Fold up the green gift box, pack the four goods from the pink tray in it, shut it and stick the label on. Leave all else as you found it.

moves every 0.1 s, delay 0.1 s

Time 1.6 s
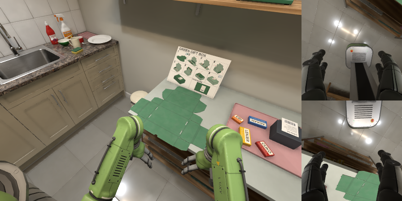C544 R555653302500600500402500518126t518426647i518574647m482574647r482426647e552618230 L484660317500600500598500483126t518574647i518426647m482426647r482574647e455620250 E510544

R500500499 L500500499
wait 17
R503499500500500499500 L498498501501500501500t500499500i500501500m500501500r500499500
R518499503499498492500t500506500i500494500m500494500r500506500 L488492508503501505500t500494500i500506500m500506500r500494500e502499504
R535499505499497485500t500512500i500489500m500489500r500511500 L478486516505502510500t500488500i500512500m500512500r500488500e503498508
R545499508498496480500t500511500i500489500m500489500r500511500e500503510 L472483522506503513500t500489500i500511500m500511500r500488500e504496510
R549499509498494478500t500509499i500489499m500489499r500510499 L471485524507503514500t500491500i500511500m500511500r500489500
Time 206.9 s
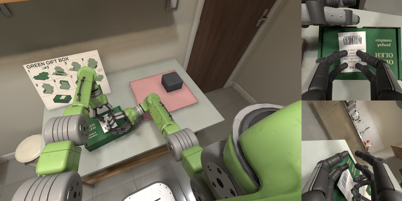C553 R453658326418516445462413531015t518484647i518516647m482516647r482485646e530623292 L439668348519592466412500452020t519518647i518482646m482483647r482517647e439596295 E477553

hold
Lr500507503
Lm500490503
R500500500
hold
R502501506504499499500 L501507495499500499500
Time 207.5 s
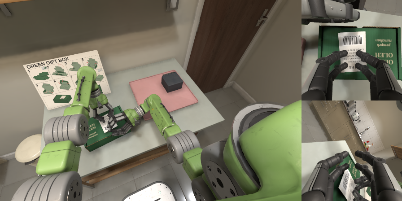C553 R453658325418515445462413531015t518484647i518516647m482516647r482485646e530623292 L439667348519592466412500452020t519518647i518482646m482483647r482517647e439596295 E477553

R507502516511498499500 L501500496500500500500r500508503
R511502524517498498500 L499497499504500502500r500508502
R513501525520498498500 L495498502509500505500
R514500524520498498500 L495502502510500506500m500496500
R513501523520498498500 L497507500m500500499r500496498
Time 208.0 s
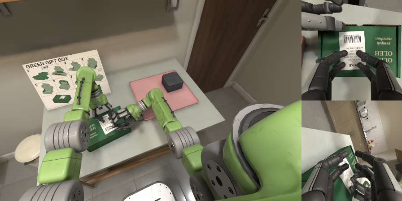C553 R458660334421531448460409508015t518485647i518516647m482516647r482485646e531621295 L438667348514596474412500452020t519518647i518482646m482474649r482524649e441602286 E477553

R512502524520498497500 L499509499m500502499r500494498
R512503525519498497500 Lm500504499r500493498
R509506522516498496500 L499507498499500500500m500505500r500495499
R503511513512499495500 L498507498m500506500r500496499
R498515504508499494500 L500507494m500506500
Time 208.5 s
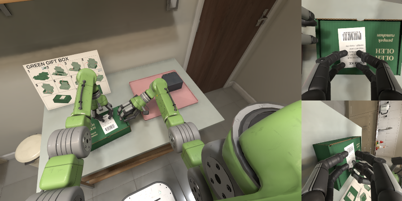C553 R464662347424550457455413478015t518485647i518516647m482516647r482485646e531621300 L437668350513597478412501453020t519518647i518482646m482476647r482518647e441603287 E477553

R497517499506500493500 L503507488m500507500
R497513498504500494500e498502497 L506507482m500507499r500501500e505513487
R498506497e499505498 L508506479m500506500e503509492
L509506479e505509486
Rt500497501r500495502 L509506481e505508486
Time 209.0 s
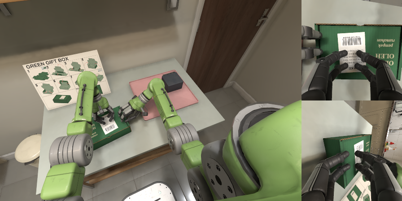C553 R464668347429559461449419471012t518487646i518516647m482516647r482489645e531623298 L440668344512597478412500452020t519518647i518482646m482485645r482515645e443607280 E477553

Rt500496501r500494503 L509505482m500498502r500504502e505508486
Rr500493503 L509505482m500496502
Rt500495501r500492503 L510505482m500494502r500505503
Rr500491503 L510505482m500494502r500506503
Rt500495502 L509505482m500492502
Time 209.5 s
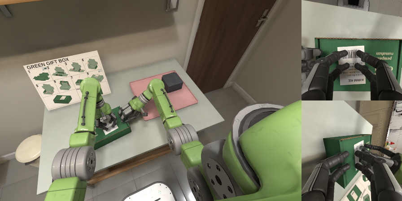C553 R463669348429559462448419471013t518486646i518516647m482516647r482488645e530623298 L445670336512597479412500452020t519518647i518482646m482488645r482515645e446611272 E477553

Rt500495502r500490503 L509505481m500491503r500507503
R499504497 L509505481m500491502r500508503
Rt500494502r500489503 L509505482m500491502r500509503
L507505485m500490503r500510504
Rr500488504 Lr500510503
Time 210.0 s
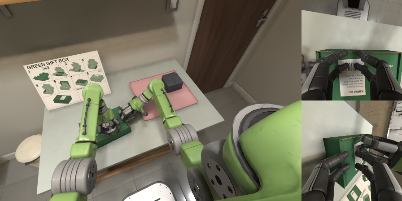C553 R463669348429559462448419471014t518486646i518516647m482516647r482487646e530623299 L449670329512597479412500452020t519518647i518482646m482483646r482516646e448613265 E477553

Rt500494502r500488504 Lm500493503r500509503
Rt500494502r500487504 L500506497
Lm500493502
R499502497t500488502i500505500m500505500r500480503 L499501498t500506500i500494501m500487502r500515502
R500496498t500480501i500511500m500511500r500473502 L498491500t500511500i500489501m500480501r500522501
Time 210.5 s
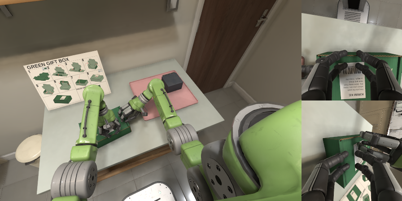C553 R463668348429559462449419471016t518484646i518516647m482516647r482486647e530623299 L450670328512597478412500452022t519519647i518481646m482480647r482520647e448612265 E477553

R501491499t500473500i500516500m500516500r500465500 L494482501499499499500t500514499i500486500m500476499r500527499
R502489499499499500500t500474499i500513500m500513500r500466498e500499501 L488476501501498499500t500509500m500489499r500511499e495480501
R504487501t500479499r500472497e500502501 L477477498503498499500t500505500m500501499r500498499e491480495
R507485504t500486499 L465479493505499499500m500506499r500492499
R510480509t500507500i500493499m500493499r500509500 L457480490506500499500m500506500
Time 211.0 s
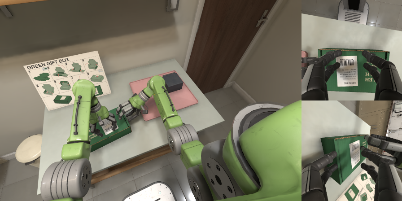C553 R465662348429559461449419471063t518453646i518532647m482532647r482448645e531623298 L440660327514597482413503450049t519533647i518467646m482464647r482537647e444605262 E477553

R514477512t500526497i500476493m500476493r500537496 L454480488506500499500m500503500
R516475515t500504501i500502500m500502500r500506501 L454480489506499499500r500498500
R516474516t500501501r500500501 L454481489506499499500
R517475516t500497502r500496502 L454480490506499499500e483498496
R517475517 L454480489506499499500
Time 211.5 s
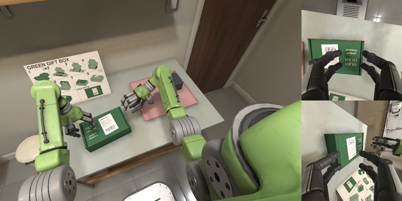C553 R473650356429559461449419471050t518465647i518531646m482531646r482463646e533616305 L417650322517598494414512450050t519533647i518467646m482467647r482533646e436603257 E477553

R513481513 L465485491504500500500
R507490506 L482492495502500500500
R502497500
hold
hold
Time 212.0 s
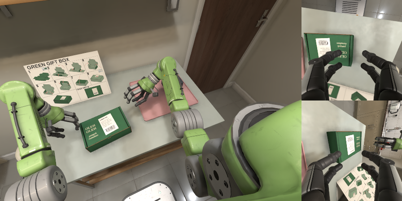C553 R476645360429559460449419471050t518467647i518533647m482533646r482467647e534612308 L407646320518598498414514450050t519533647i518467646m482467647r482533646e433602256 E477553

hold
hold
hold
hold
hold
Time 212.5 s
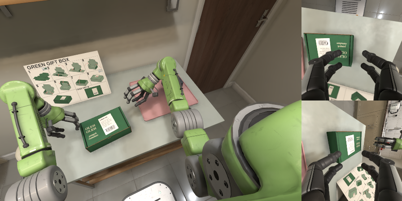C553 R476645360429559460449419471050t518467647i518533647m482533646r482467647e534612308 L407646320518598498414514450050t519533647i518467646m482467647r482533646e433602256 E477553

hold
hold
hold
hold
hold
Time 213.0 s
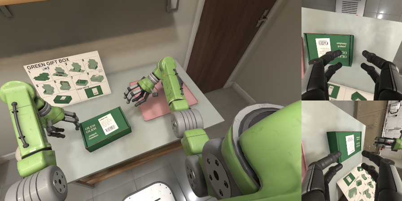C553 R476645360429559460449419471050t518467647i518533647m482533646r482467647e534612308 L407646320518598498414514450050t519533647i518467646m482467647r482533646e433602256 E477553

done
